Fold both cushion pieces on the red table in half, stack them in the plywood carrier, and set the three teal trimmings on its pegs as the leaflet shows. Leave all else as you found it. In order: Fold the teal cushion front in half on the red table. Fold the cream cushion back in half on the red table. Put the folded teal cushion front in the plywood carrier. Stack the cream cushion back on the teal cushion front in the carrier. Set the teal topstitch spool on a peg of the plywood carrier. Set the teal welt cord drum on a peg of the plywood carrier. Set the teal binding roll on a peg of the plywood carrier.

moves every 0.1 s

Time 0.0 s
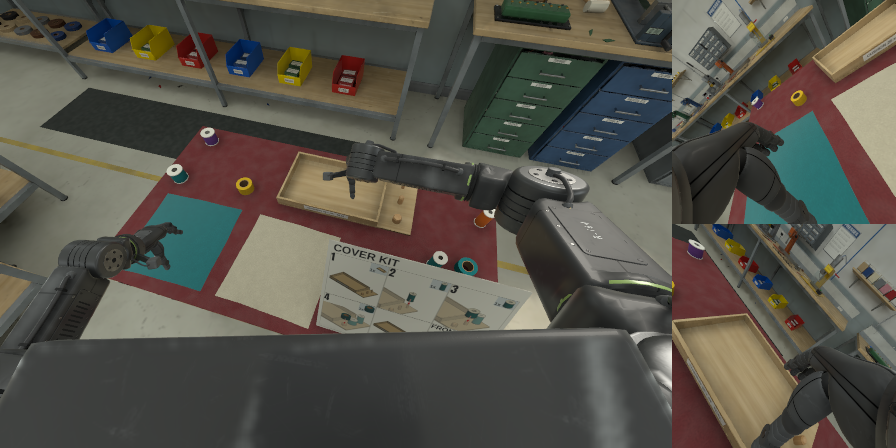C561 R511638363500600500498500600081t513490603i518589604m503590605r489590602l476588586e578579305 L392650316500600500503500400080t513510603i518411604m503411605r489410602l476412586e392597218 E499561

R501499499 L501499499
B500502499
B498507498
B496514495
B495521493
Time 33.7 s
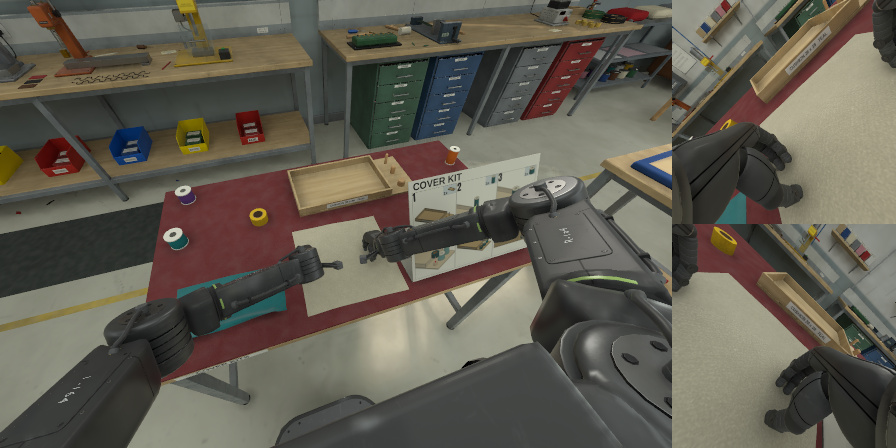C550 R526665361499600502473498596027t512516605i518556606m503555605r489555602l477556591e584571317 L479665348499600502527502404025t512483605i518443605m504445605r490445602l477444592e431598278 E482550

Ri500497499m500495500r500495500l500495500 L498506501t501499500m500505500r500505500l500506500
Rm500495500r500495500l500495500 Li500504500m500505500r500505500l500505500
R500504500m500495500r500495500l500495500 L498505501m500505500r500505500l500505500
Rm500494500r500494500l500495500 L498505500i500504500m500505500r500505500l500506500
R501505500m500494500r500494500l500495500 Li500504500m500506500r500505500l500506500
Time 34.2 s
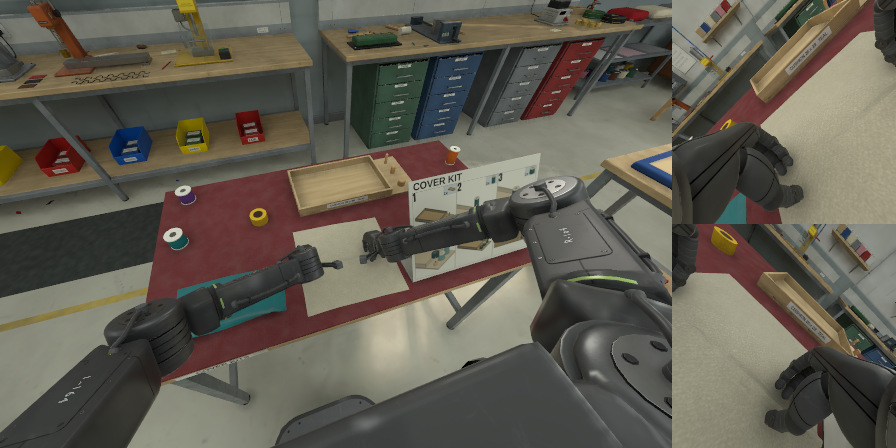C550 R526665361499600502473498596023t511516605i518553605m503548606r489547602l476548592e584571317 L479665348499600502527502404021t512484605i518449605m504452606r490453602l477452592e431598277 E482550

Rm500494500r500494500l501495500 Li500504500m500506500r500505500l500506500
R501505499m500494500r500494500l501495500 Li500504500m500506500r500505500l500506500
Rm500494500r500495500l500495500 L499506499i500504500m500506500r500505500
Rt501508499i500498499m500498499r500501499l500499500 Li500504500m500505500r500505500
Rt502519497i499492498m501497498r500502499l500501500 Li500505500
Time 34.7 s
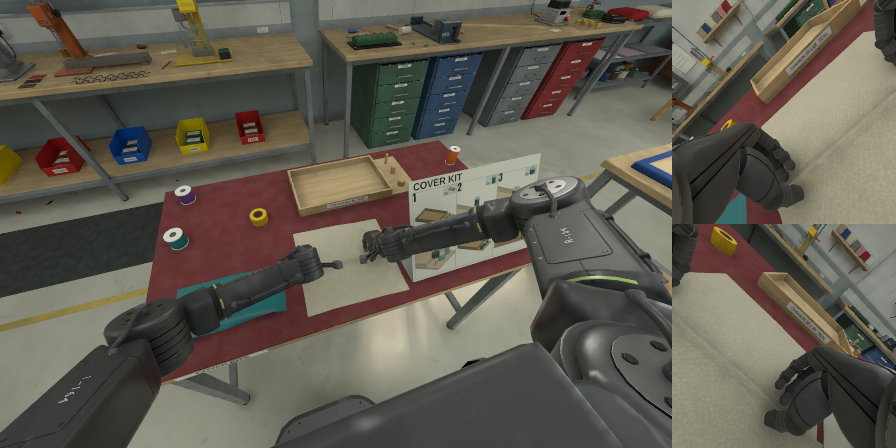C550 R526665361499600502473498596019t511515605i518553605m503541605r489540602l477541592e585571317 L479665349499600502527503404014t512484605i518455605m503460606r489460603l476460592e431598277 E482550

Rt503527493i499488496m501496497r500502500 Li500505500m500499500
Rt504529491i499488496m501494497 Li500505499
Rt503523492i500492497m500495498r500498500l500499500 Lt500493500i500501500m500501500
Ri500495499l500498500 L498505500t501484497i499504498m500504498
Rm500494498r500497500 Lt503474493i499508496m501507497
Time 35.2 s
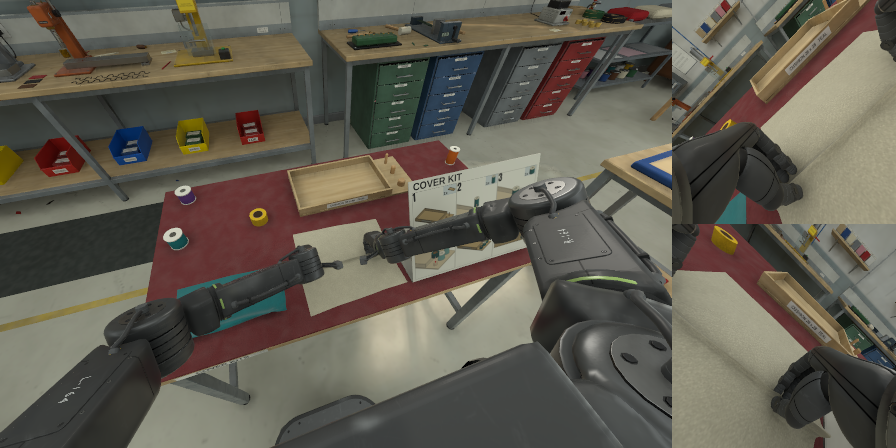C550 R526666361499600502473498596000t513531602i517543602m504538603r489540602l477542592e584572317 L479665348499600502527502404008t512482605i518460605m503462605r489462602l477460592e431598278 E482550

R500504501t502518493i500493498m501493498l500498500 Lt504469490i499511495m501507496
R500505501 L498505501
Rt502519492i499493497
Rt503520492i499492497 L498506501t503475491i500509495
R501506500 Li501510495
Li500510495
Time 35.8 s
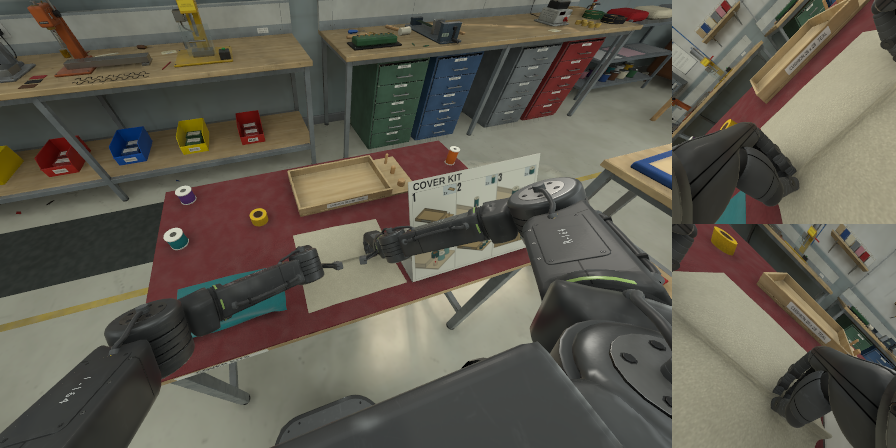C550 R526666361499600503473497596000t513530603i517541603m503537604r489538602l476540592e584572318 L479666348499600502526502404000t512474604i517463604m503464604r489462602l477460592e431598278 E482550

Rt503521492
Ri499492496
Rt503521491 Lt503475491
Rt503521491i499491496 Li498511494
R501505501t503520492i500492497 L498504502t503476492i498510495m501504498
R500498504t502517493i500493497m502495498 L497497505t502478493i498509496
R499488507501501500500t502516494i500494497m501496498 L497488509502500501500t502480494m501504498
R497476511503501501500t502515495i500495498 L496476512504500501500t501482494i498508496m500504498
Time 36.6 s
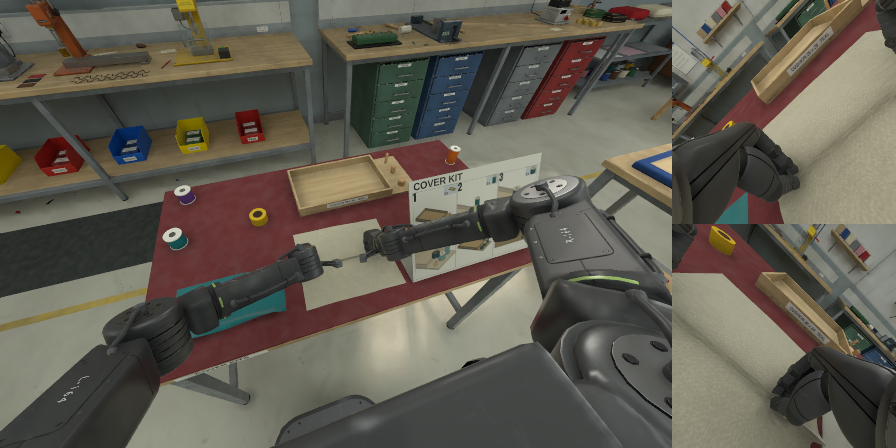C550 R526664362499600503474497596000t513531603i517542604m504538605r489538602l476540592e585571316 L479664349499600503527503404000t513473605i519463604m504462605r489462602l477460592e431598276 E482550

R495464513505500501500t501514495 L496464513505500501500
R494459513505500501500t501513496m501496498 L495459513505500501500t501483494
R494458517505500501500t501512496e502479504 L495459517505500501500t502484495m501504498e495481512
R493459522504500501500i499495498e498478506 L494460522504500501500i501507497
R492460527504500501500 L492460527504500501500
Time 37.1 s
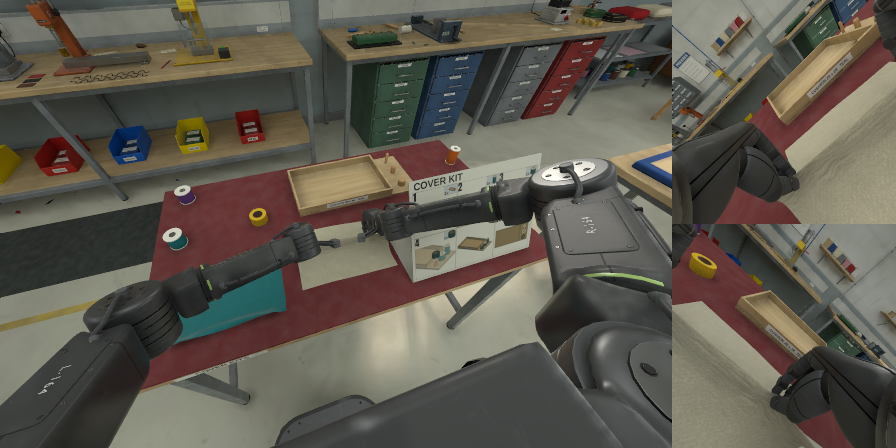C550 R523647370497600509474490596000t513531604i518542604m503538605r489538602l476540592e587563317 L477647357497599510526510404000t512474605i515463603m504462605r489462602l477460592e428591280 E482550

R491460530504500501500 L492460529504500501500
R491460531504500501500t501511496 L491460530505500501500t502484495
R491460530504500501500 L491460530505500501500i502506497
R491462529504500501500 L491462529504500501500
R492469523504500501500e489486507 L492469524503500501500
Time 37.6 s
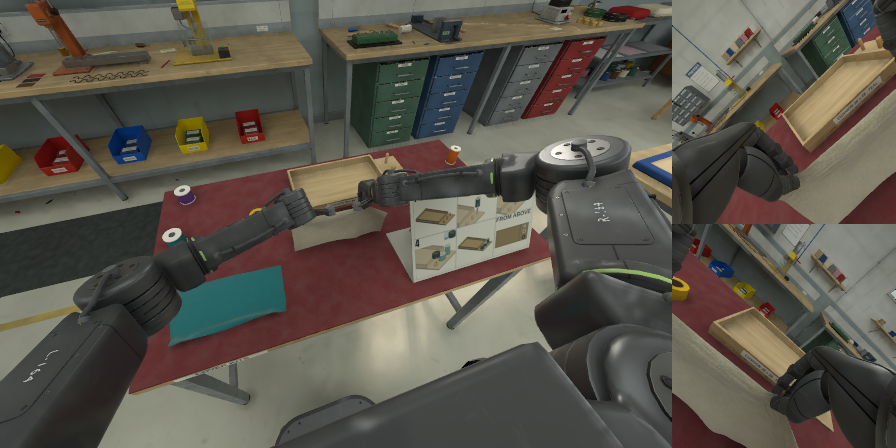C550 R520631383496599515474485595000t513531604i518542604m503538605r489538602l476540592e585556319 L473631370496599515526516405000t514473605i520462604m504462606r489462602l477460592e429583285 E482550

R495478517 L494478517503500501500
R497487509502500500500 L497487509i496506497
Lt500485495
Rm501496498
hold
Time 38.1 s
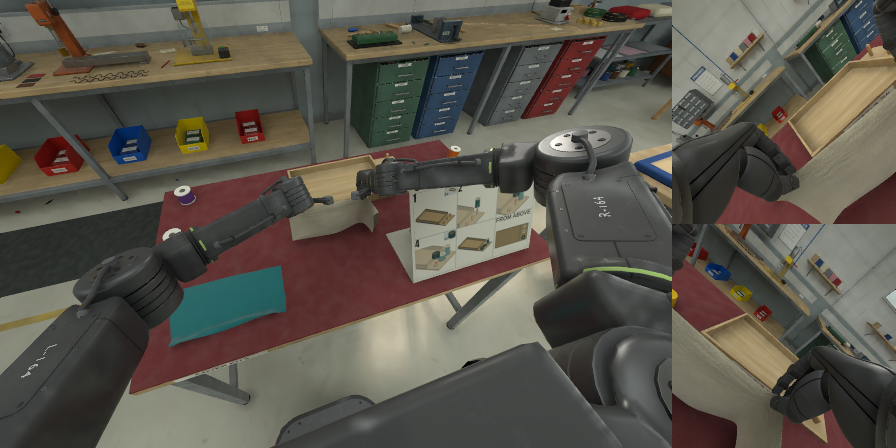C550 R519627386495599517474483595000t513531604i518542604m503538605r489538602l476540592e583553320 L472627374495598517526518405000t513473605i516461604m504462606r489462602l477460592e430580287 E482550

L499500498
Li500508497
hold
hold
hold
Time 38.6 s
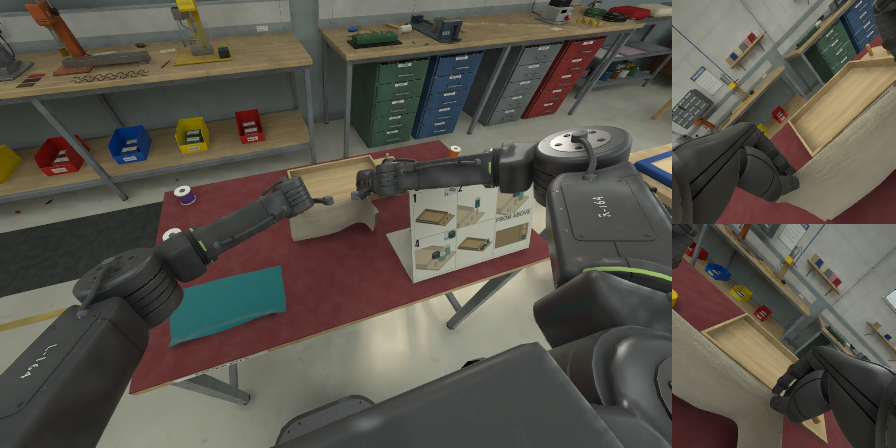C550 R519627386495599517474483595000t513531604i518542604m503538605r489538602l476540592e583553320 L472627374495598517526518405000t513473605i515462604m504462605r489462602l477460592e430580287 E482550

hold
hold
hold
hold
hold
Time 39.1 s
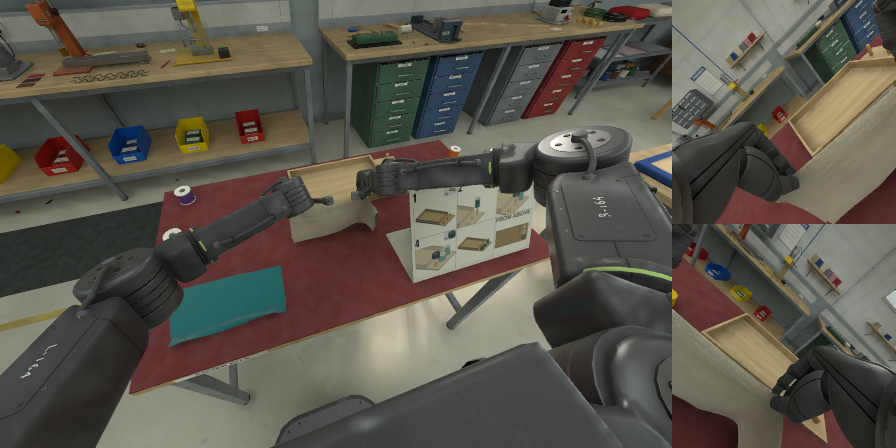C550 R519627386495599517474483595000t513531604i518542604m503538605r489538602l476540592e583553320 L472627374495598517526518405000t513473605i515462604m504462605r489462602l477460592e430580287 E482550

hold
hold
R502502488 L502502487
R506506476499500500500 L505506475499500500500e490506495
R509512462 L509512462498500499500e486510492
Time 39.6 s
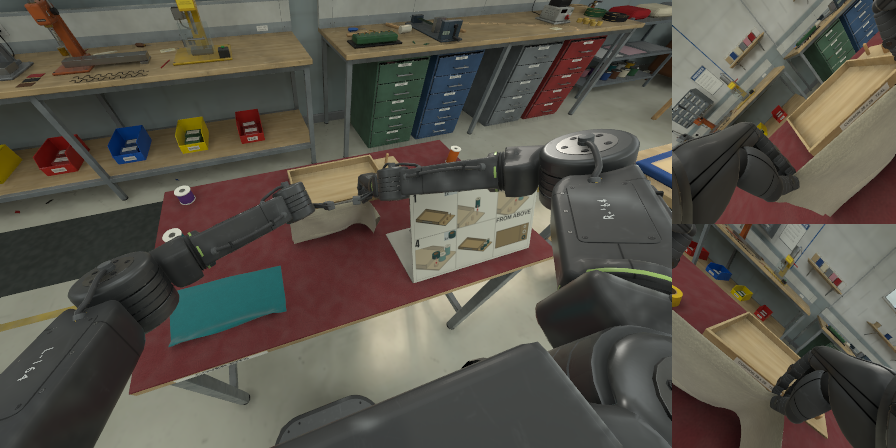C550 R520628382495599516474483595000t513531604i518542604m503538605r489538602l476540592e585553318 L473628369495598517526518405000t513473605i515462604m504462605r489462602l477460592e428581285 E482550

R511516454498500500500 L512516455498500499500
R512520451498500499500 L513520451498500499500
R512522451498500499500e518510487 L512523450498500499500
R512526452498500499500e515512488 L512527451497500499500
R511529453497500500500e512514489 L511530453
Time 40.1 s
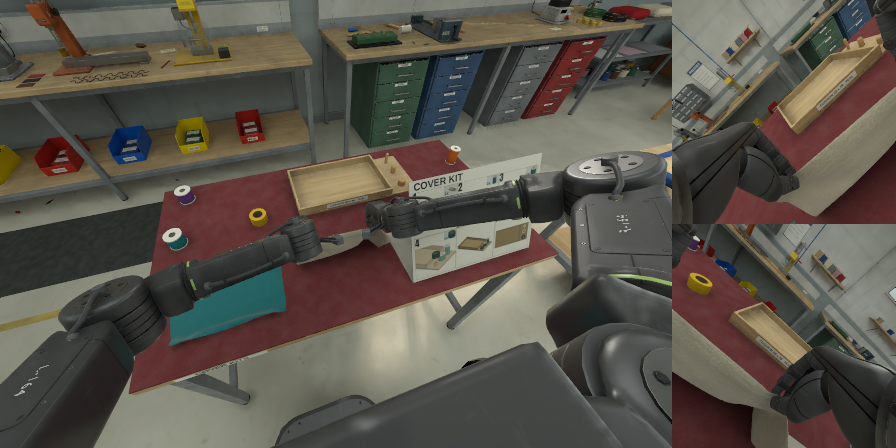C550 R525638362496599514474486596000t513531604i518542604m503538605r489538602l476540592e594558313 L479637350496599514526515405000t513473605i515462604m504462605r489462602l477460592e423588280 E482550

R511532455497500500500e510515490 L512532455497500500500
R511533457497500499500 L511534457497500500500e500514490
R510534461497500499500 L510535461497500499500e501510493
R508534465 L508534466497500499500e502511493
R507534470498499500500 L507535470e504514491
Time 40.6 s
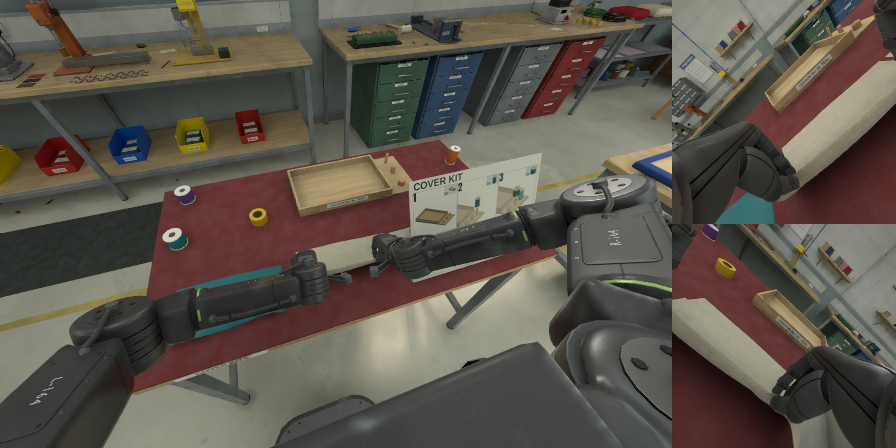C550 R530652346497599510474490596000t513531604i518542604m503538605r489538602l476540592e597565309 L483652334497599510527511404000t513473605i515462604m504462605r489462602l477460592e422595276 E482550

R506534473 L506534473
R505531476498500500500 L506531476499500500500
R504526480i499495498 L505525481499500500500m500504498
R503516487t500507497i499499499m501501499r500503500l500503500 L502516487t501489497i501503499m499499499r500496500l499496500
R501507493500500499500t500500499i500506500m500509500r500509501l500507501 L500508493t500496499i502493501m499491500r499489500l499491500
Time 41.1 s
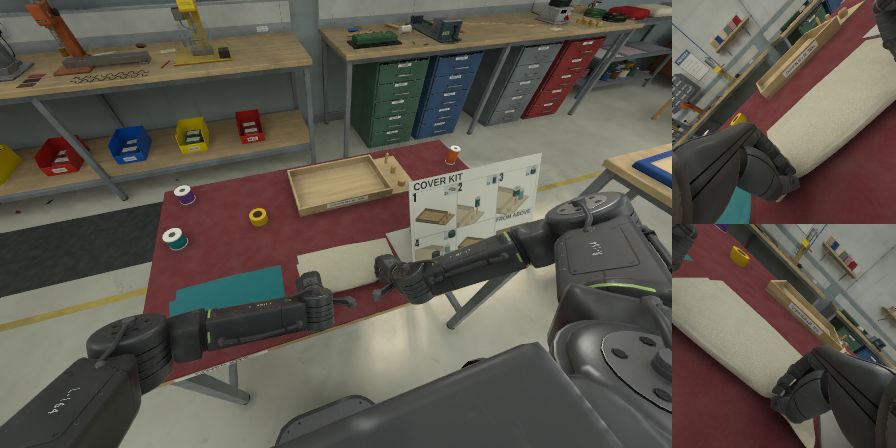C550 R532663338497600508474491596000t513532604i517543604m503539605r489540602l477541592e596572308 L485663326497600509527509404000t513473605i516461604m504461605r489460602l476459592e425601272 E482550

Rt499495501i500510501m500512501r500511500l501511500 Lt500501500i502486502m499488500r500488500l499487501
Rt499493501i500510501m500512500r500511500l500511500 Lt500502500i502485501m500488500l500489500
Ri500506501m500508500l500506500 Lm500491500r501493500l501494499
Rr500505500l500505500 Li501495499l501496499
Rt500499500 Li500499500m500498500r500497500
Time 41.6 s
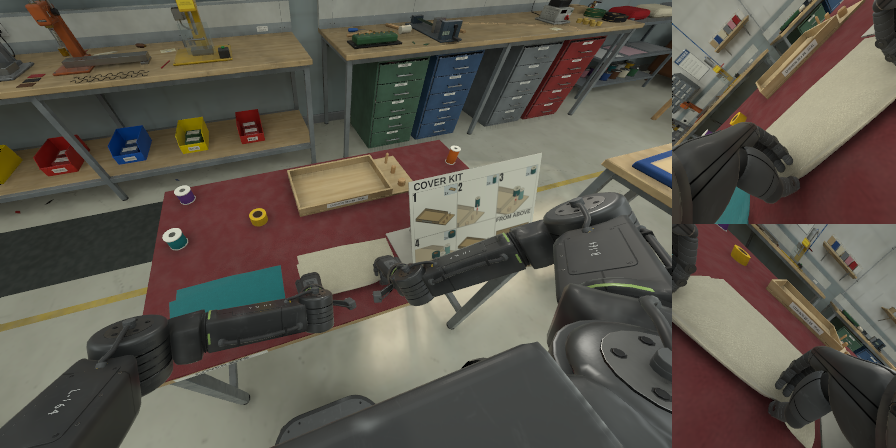C550 R532664338498600508474492596015t512525604i518553605m503553605r489553602l477554592e596572308 L485664325497600509527509404015t513474605i518447605m503447605r490447602l476446592e425601271 E482550

hold
hold
R500490498499500500500t500498500i500502500m500503500r500503500l500503500 L501490498498500499500t500503500i500498500m500498500r500497500l500497500e498490508
R500480497497500499500i500503500l500503500 L502480497497500498500e496464527
R499469501495500499500t500495500i500505500m500505500r500505500l500505500 L499469501495500498500t500505500i500495500m500495500r500495500l500495500e494453533
R495465505495500499500t500497500i500502500m500502500r500502500l500503500 L493464505495500499500t500502500i500498500m500498500r500498500l500498500e490454528
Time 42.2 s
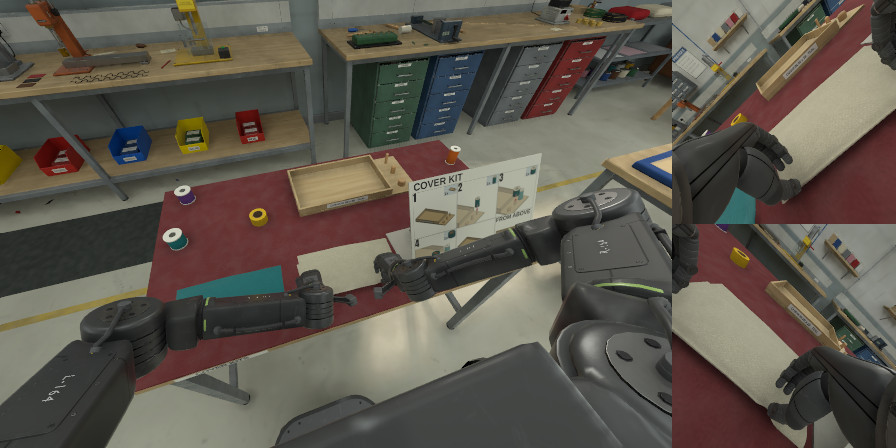C550 R532659338498600505474494596021t512523604i518556606m503556605r489557602l477558592e598569308 L486659325499600506527507404020t513477605i518444605m503444605r490443602l477442592e423593277 E482550

R480467504496499499500t500496500i500503500m500504500r500503500l500504500 L477466502495499499500t500504500i500496500m500496500r500497500l500497500e477458516
R464473498497499499500i500502500 L460472495r500498500e466455508
R451482489 L446483485498499500500t500502500e458451501
R445491483499499499500 L438492478499499500500e455456492
R444497478500498500500 L436498473499498500500e453468481
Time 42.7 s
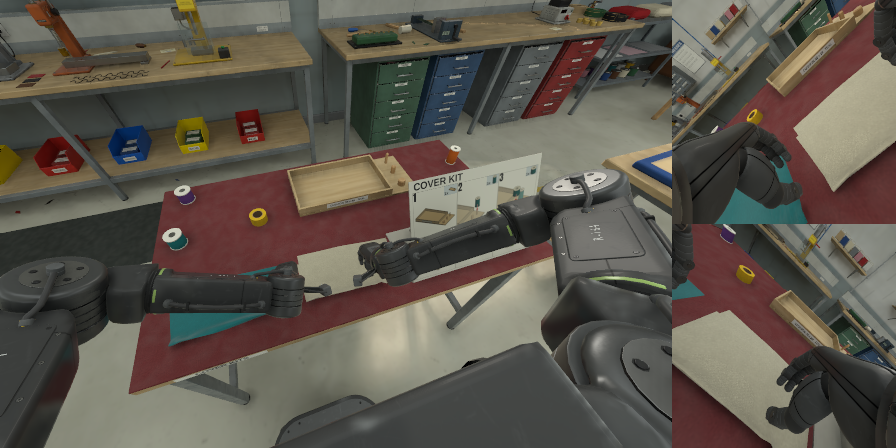C550 R518648336500600501473499596028t512519604i518559606m503560605r489560602l477562592e590566314 L470648322499600502528503404027t513481605i518440605m503440605r490440602l477439592e410574280 E482550

R444500476m500499500e450516523 L436500471e452479470
R444500476501498501500e447516520 L437500471e452485462
R443500476e444517516 L437500471500498500500e453486457
R443500477e444517512 L437501471e456486453
R443500477500499500500e443517508 L437501471500498500500e458490445
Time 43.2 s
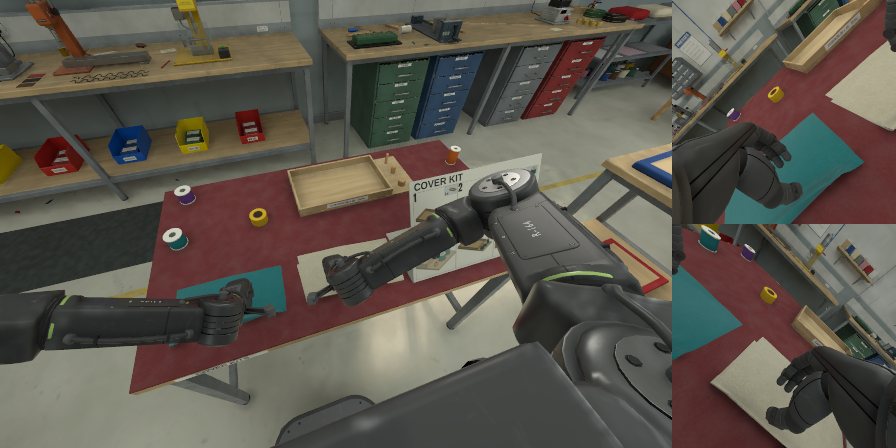C550 R494649327499600502471498596027t512519604i518559606m503559605r489560602l477562592e568573322 L444649311500600502530502405028t513481605i518440605m503440605r490440602l477439592e390567265 E482550

R444500477500498500500e439510507 L438501472e461495437
R444500476e432498506 L438501472500498501500e464499430
R444499476501498501500e426486505 L438500472
R445499477501498501500e428485499 L438500472
R451500480e440493494 L444500474501499500500e486490440
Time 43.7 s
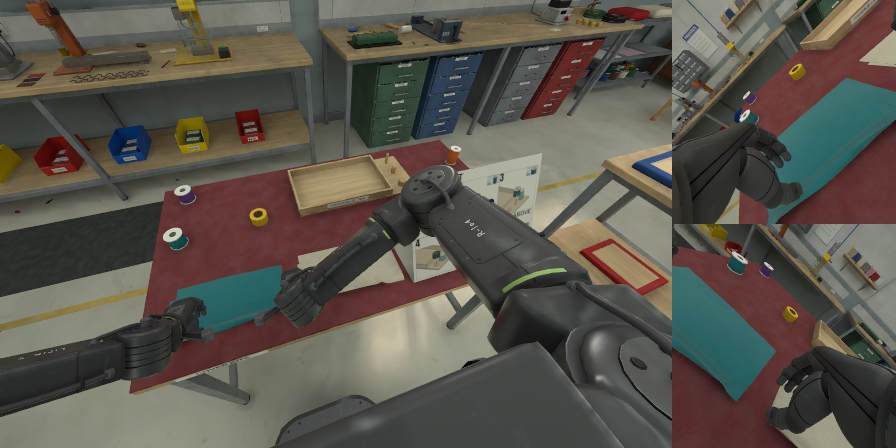C550 R471649317499600502468498595027t512519604i518559606m503559605r489560602l477562592e540573325 L418649299499600502532503405028t513481605i518440605m503440605r490440602l477439592e376564237 E482550

R459500483e455501490 L453500478e490491451
R472499488500499500500 L468499485500499501500
R484499493 L481499491500499501500
hold
R499500498
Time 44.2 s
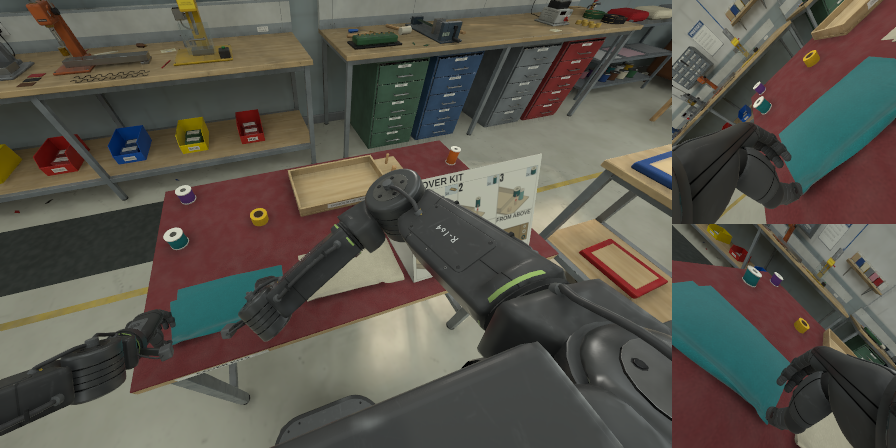C550 R459649313500600502467498594027t512519604i518559606m503559605r489560602l477562592e527573322 L404649294499600503533503406028t513481605i518440605m503440605r490440602l477439592e374561223 E482550

R500499499
hold
hold
hold
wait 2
R503500500 L503499500
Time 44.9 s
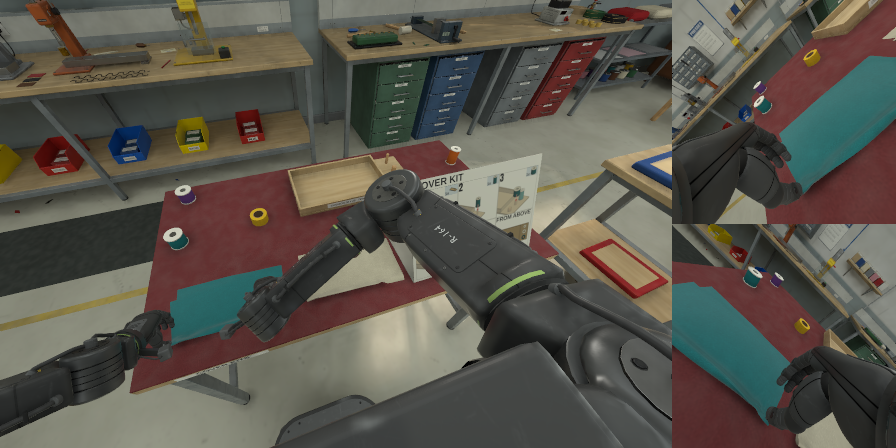C550 R458649312499600502467498594027t512519604i518559606m503559605r489560602l477562592e527573322 L404649293499600503533503406028t513481605i518440605m503440605r490440602l477439592e373561223 E482550

R504500500
L503499500
hold
hold
hold
R500510503501502501500 L500510503500502500500
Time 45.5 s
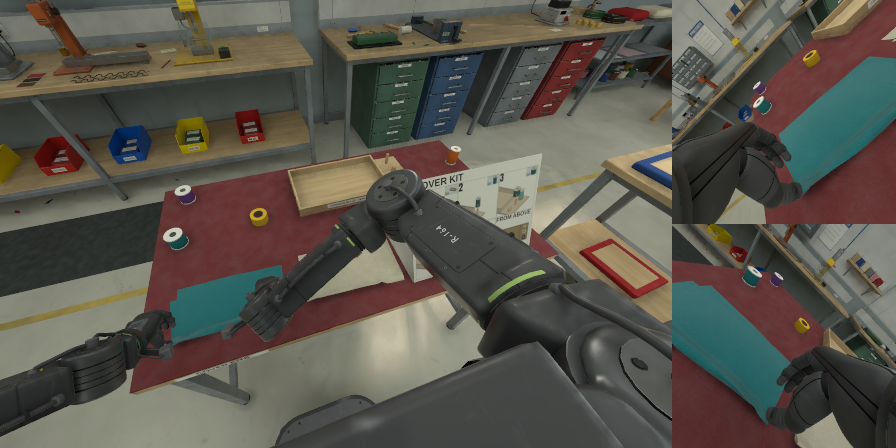C550 R459649313499600502467498594027t512519604i518559606m503559605r489560602l477562592e528573322 L404649294499600503533503406028t513481605i518440605m503440605r490440602l477439592e373561223 E482550

R500521506501504501500 L499521507501504500500
R499530508501505500500e493518491 L499530509501505501500
R499533507501504500500e492519490 L500532508501504501500
R500531504e493518490 L500530504
R501526501e496516491 L500526501501501500500
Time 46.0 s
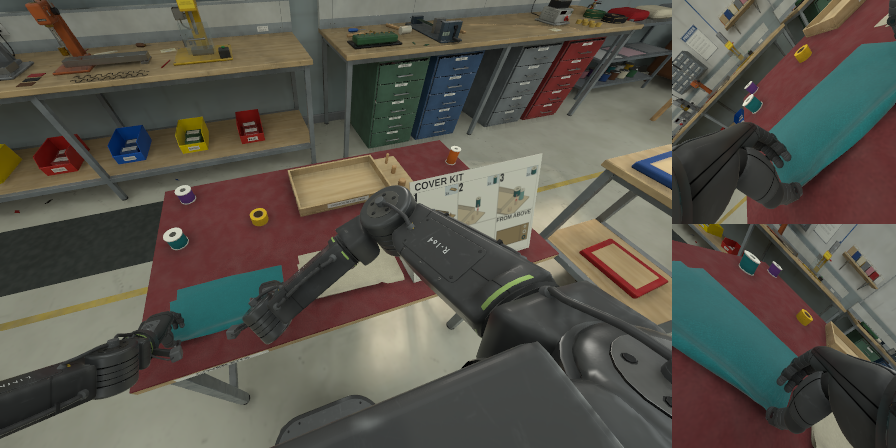C550 R458661315499600503472497596027t512519604i518559606m503559605r489560602l477562592e526580318 L403661297498600504528504404028t513481605i518440605m503440605r490440602l477439592e375567229 E482550

R502517499e497511494 L501517500
hold
hold
hold
L501499499
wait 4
L500499499
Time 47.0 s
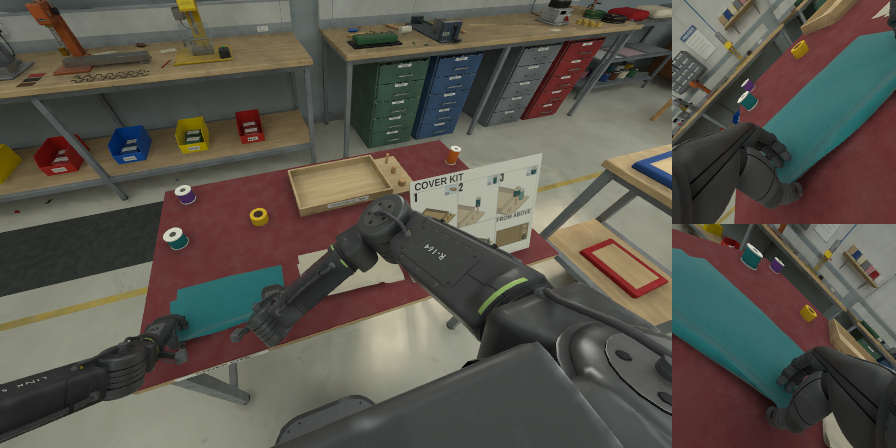C550 R458665315499600504472496596027t512519604i518559606m503559605r489560602l477562592e525582317 L403665297499600505528505404028t513481605i518440605m503440605r490440602l477439592e376569231 E482550

hold
hold
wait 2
R501501500 L502502499
R501503500 L502504499
R501504500 L501506499
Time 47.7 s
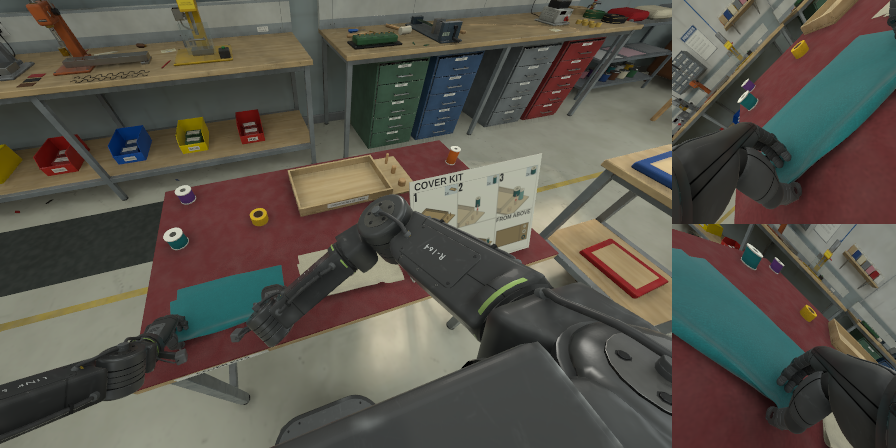C550 R458665316499600504472496596027t512519604i518559606m503559605r489560602l477562592e525583317 L403665297499600505528505404027t512480604i518440605m503440605r490440602l477439592e376569231 E482550

R501505500t501501500 L501507500
R501505500500501500500m501500500 L500506500
Rt501501501i500496500m501497500r500497500l500498500 Lt501498501i500503500m500503500r500503500l500503500
Rt500503501i500494500m500495500r500494500l500496500 L500505500t501496501i500506500m500505500r500506500l500505500
Rl500496500 Ll500505500
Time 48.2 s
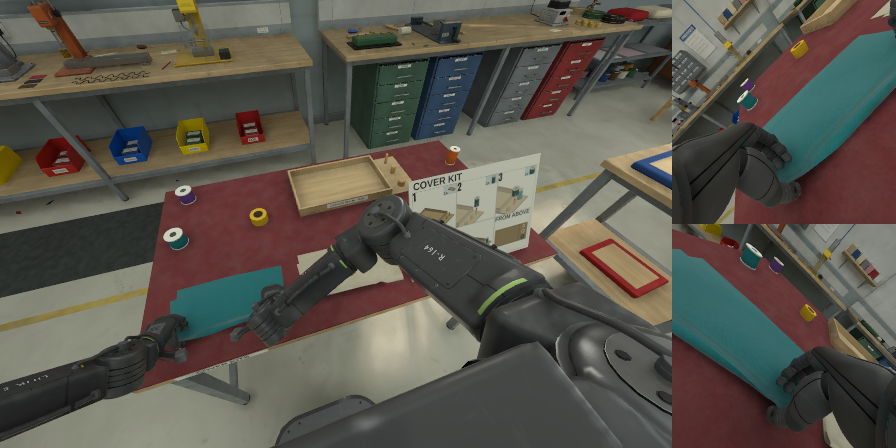C550 R458665316499600503473496596024t512520605i518557606m503557605r489556602l477559592e524583318 L403665298499600504528504404023t511479605i518444606m503444605r490444602l476442592e375569232 E482550

Rt501505500i500493499m500495500r500494500l500495500 Lt501495500i500506500m500505500r500506500l500505500
Rt501505500i500493500m500495500r500494500l500495500 Lt501494500i500506500m500505500r500506500l500505500
Rt501505500i500494500m500495500r500494500l500494500 L500505501i500506500m500505500r500506500l500505500
Rt501506500i500494500m500495500r500494500l500494500 Lt501493500i500507500m500505500r500506500l501505500
Rt501507499i500492499m500494499r500494500l500494500 Lt501492499i500507499m500505500r500506500l501505500
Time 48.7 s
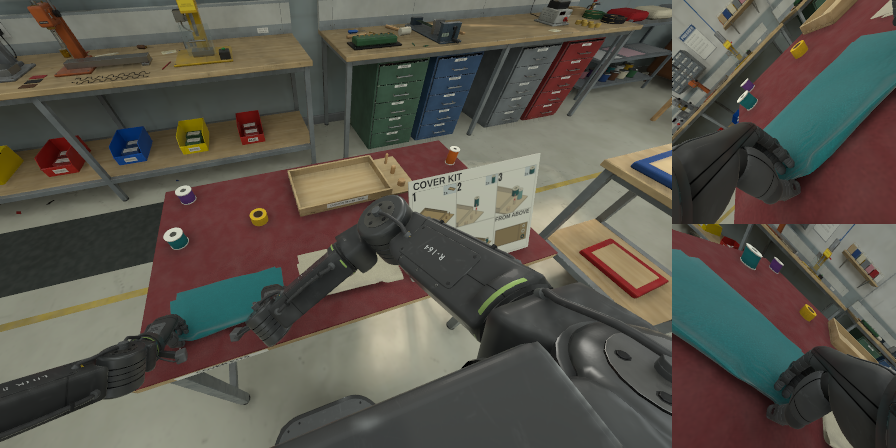C550 R458665316499600503473496596016t512522605i518551606m503550606r489547603l477551592e524583318 L403665298499600504528504404014t511478605i518452606m503451605r490453603l477450592e375569233 E482550

Rt501509499i500491499m500494500r500494500l500494500 L499505501t502491499i500507499m500505500r500506500l500505500
Ri500497499m500495500r500494500l500494500 Lt502490499i500507499m500505500r500506500l500505500
Rt500506500m500495500r500494499l500494500 Lm500506500r500506499l500505500
R501505499t500506500m500494500l501494500 Lt501488499i500505499m500506500l500505500
Rt500507499m500499499 L499505501t501487498m500507499l500505500
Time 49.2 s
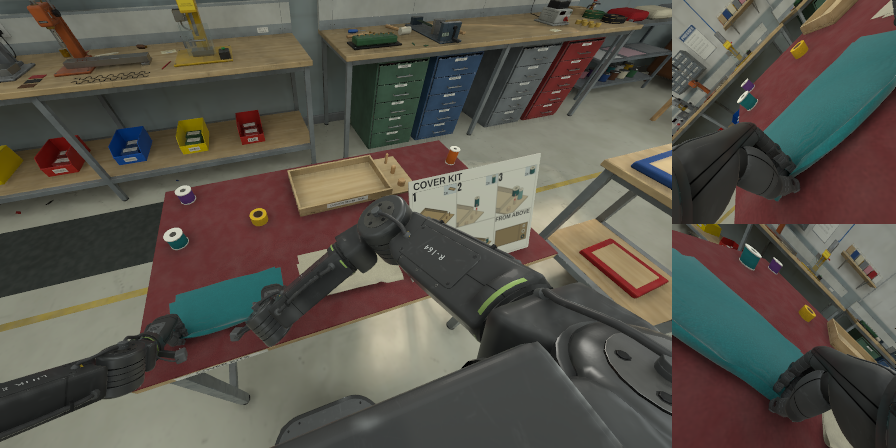C550 R458665317499600504473496596004t513529605i518548606m503544606r489539602l476542592e524583318 L403665298499600504527504404003t511474606i518460605m503457606r489461602l477457592e375569232 E482550

Rt500508499l501497499 Lt501488499m500501499r500501500
Rt500508499 Lt501489499
Lt502484495i499507497m501504498
Rt500508499m500499500 Lt503475490i498512495m501509497
R500506501t500508497i499495498m500498499r500502500l500503500 Lt504469485i497515492m501511495
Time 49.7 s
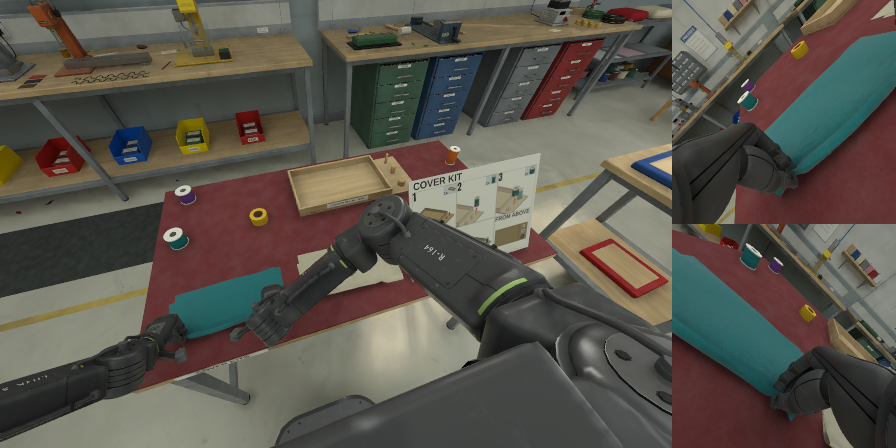C550 R458665316499600504473496596003t513533606i518550606m503547606r489539602l477540591e524583318 L403665298499600505527505404000t511470606i517460605m503458606r489462602l477460592e375569232 E482550

Rt501517494i499490497m501495498l500502500 Lm501510496
R501505501t503526488i499486495m501492497
Rt503528486i499486494m501492496
Rm500493497
Rt503527487
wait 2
Ri500487495
R501499502t503524489i500489495m501494497 L500500500t504474489i498514494m501508496
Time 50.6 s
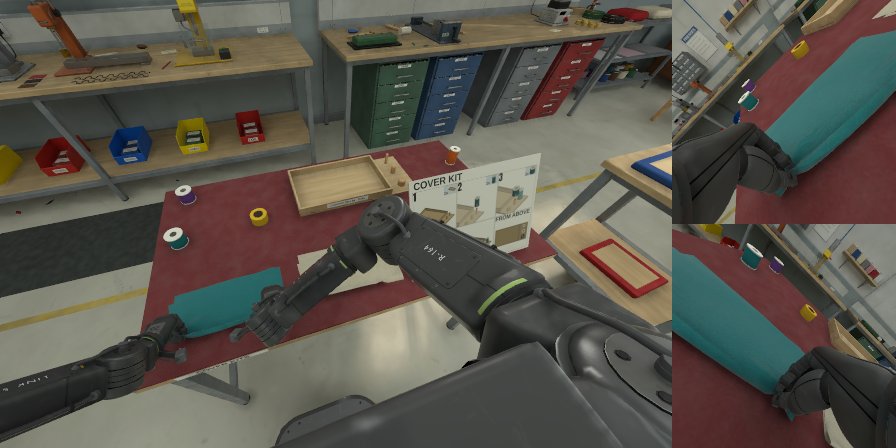C550 R458665316499600503473496596000t512535605i517546605m503545605r489541602l477542591e524583318 L403665298498600505528505404000t511469605i518459605m503459606r489462602l477460592e375570232 E482550

R501490502t503522491i500490497m501495498 L500491501499500500500t503476490i498513494m501507496
R501477502t502520492i500491497 L500479504t503478491i498512495m501507497
R501464500t502518492m500495498e504477511 L501466505i499511495
R505457500t502517493r500499500 L505458506t503479492i498510495m501506497
R509455502e509468514 L510455508t503480493
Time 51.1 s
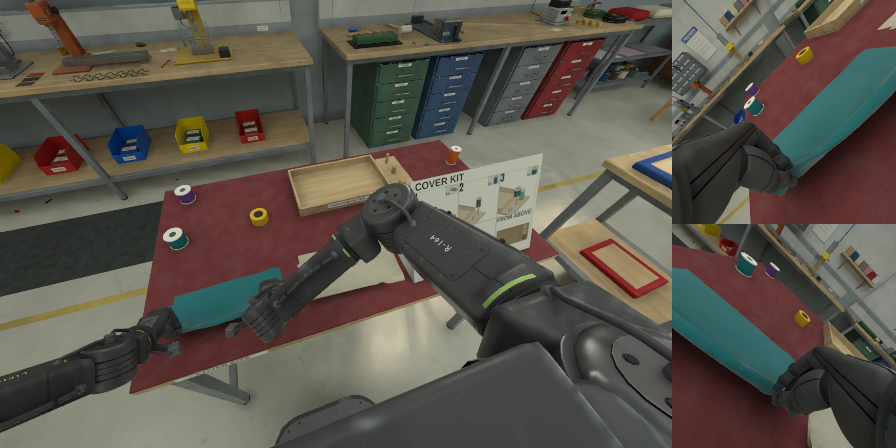C550 R459655316499600504473496596000t513536605i518547606m503545605r489540602l477542591e527577320 L403656298499600504528504404000t511469605i516459605m503459606r489462602l477460592e375564228 E482550

R518456508500499500500i499491497e517464516 L518455512
R527457515t502516494e527459518 L527456517500499500500t503481493i500511496m500506497
R535457521500499500500e531448517 L536457520e502486525
R540458524500499500500e531438514 L542457522500499500500t503482493
R543458524500499500500l500499500 L544458522
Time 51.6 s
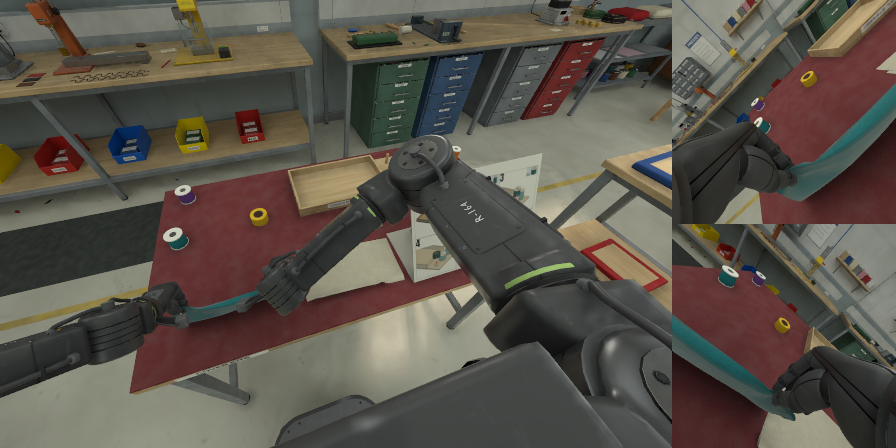C550 R469637322498600504472496596000t513536605i518547606m503545605r489540602l477542591e537558327 L414637306499600504529504404000t511468605i518459605m503459606r489462602l477460592e375558234 E482550

R544459524e546450505 L544458521501499500500i499510496
R544459524500499500500e551456500 L544459521
R544459525 L544459521501499500500
R542460524501499500500 L543460521
R539463522501499499500e555478488 L540463520500499500500e520482543
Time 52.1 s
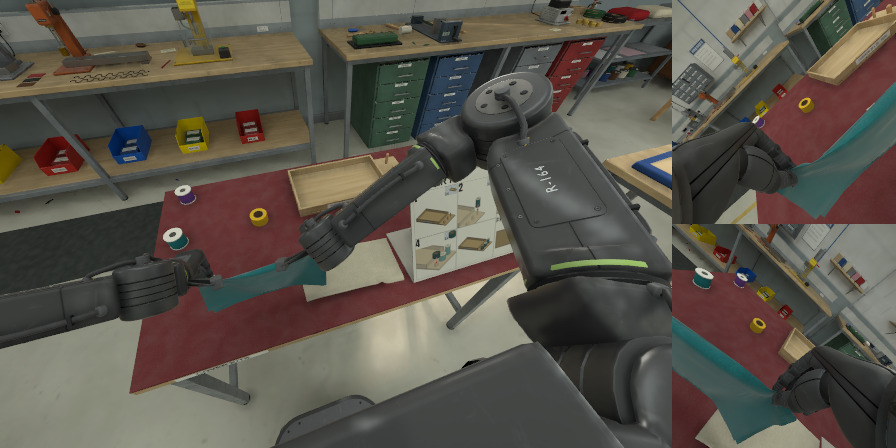C550 R487620333498600504470495595000t513536605i518547606m503545605r489540602l477541591e558539327 L432620315499600505530505405000t512469606i519460605m503459606r489462602l477460592e379553251 E482550

R532469517e546484488 L533469516e520479536
R523479512500499500500e532490490 L523478511500499500500e517480526
R513487507e519493494 L513487506e512485515
hold
hold
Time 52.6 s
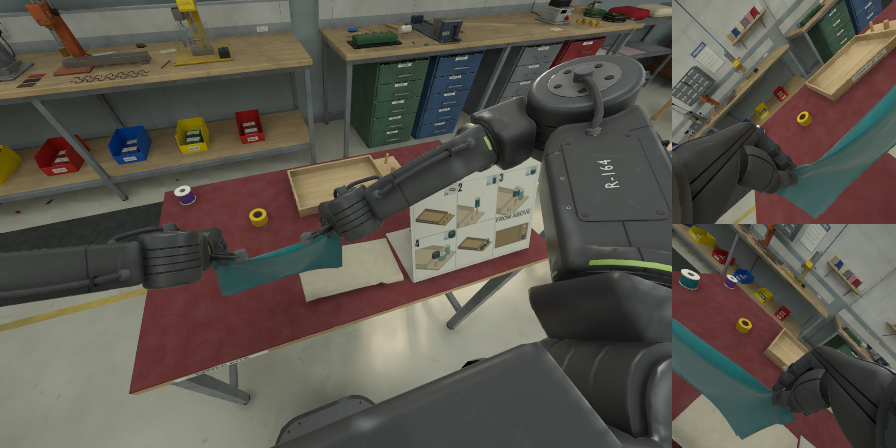C550 R496611338498600505469495595000t513536605i518547606m503545605r489540602l477541591e571535323 L441611320498600505531505405000t512469606i519460605m503459606r489462602l477460592e385546261 E482550

L500499499501500500500
hold
hold
hold
hold
R500500498 L500501498
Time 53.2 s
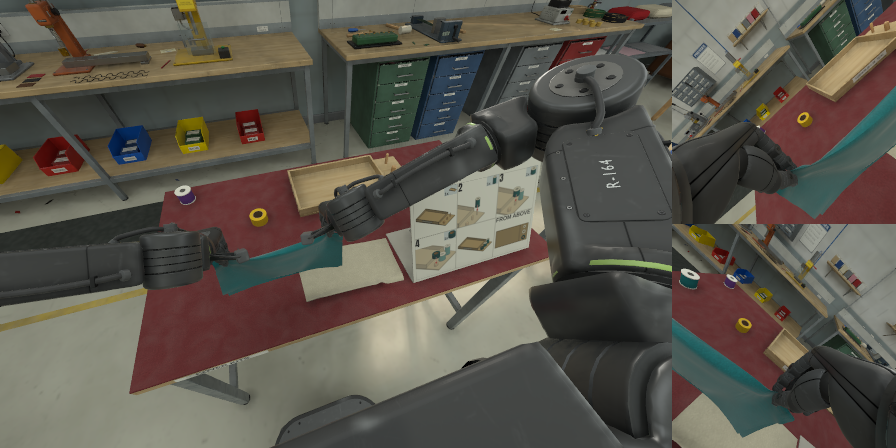C550 R496611338498600505469495595000t513536605i518547606m503545605r489540602l477541591e572535323 L441611320498600506531506405000t512469606i519460605m503459606r489462602l477460592e385546261 E482550

hold
hold
hold
hold
L500499499 B504496500
B510489500
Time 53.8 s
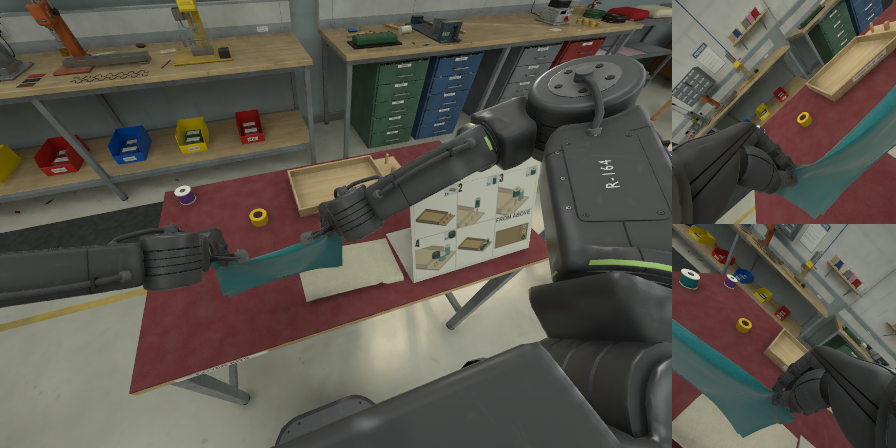C550 R496611338498600505469495595000t513536605i518547606m503545605r489540602l477541591e572535324 L441612320498600506531506405000t512469606i519460605m503459606r489462602l477460592e385546262 E482550

B517481500
R503502503500500500500 B524474500
B531467500
B536461500
B539457500
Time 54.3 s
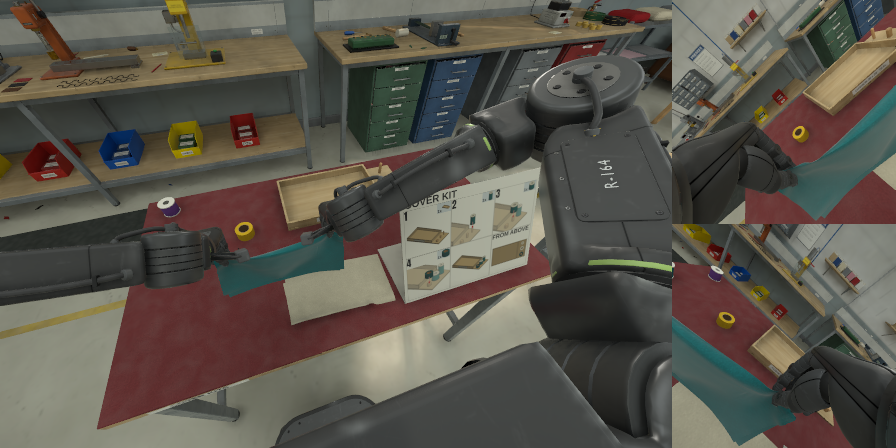C550 R496612339498600505469495595000t513536605i518547606m503545605r489540602l477541591e572535324 L441612321498600506531506405000t512469606i519460605m503459606r489462602l477460592e386546262 E482550

B542454500
B545452500
B546451500
L501500500 B545451500
B543453500
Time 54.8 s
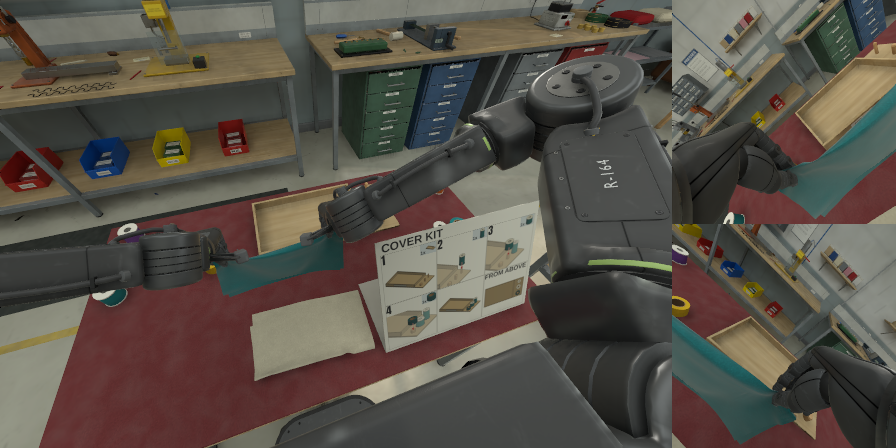C550 R496612338498600505469495595000t513536605i518547606m503545605r489540602l477541591e571535323 L441612320498600505531506405000t512469606i519460605m503459606r489462602l477460592e385546261 E482550

B540456500
B537460500
B532465500
B526472500
L498499497500500500500 B520479500
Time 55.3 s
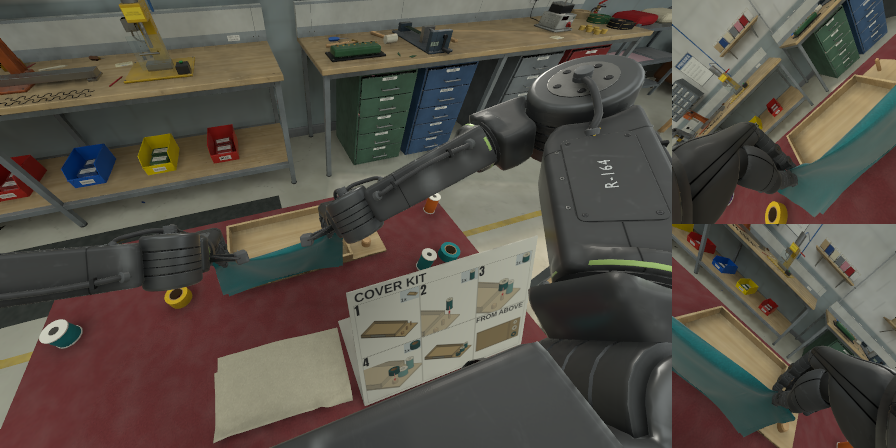C550 R496612337498600505469495595000t513536605i518547606m503545605r489540602l477541591e571535322 L441612320498600505531506405000t512469606i519460605m503459606r489462602l477460592e384546259 E482550

B513486500
L498499497 B506493500
hold
R499498497
hold
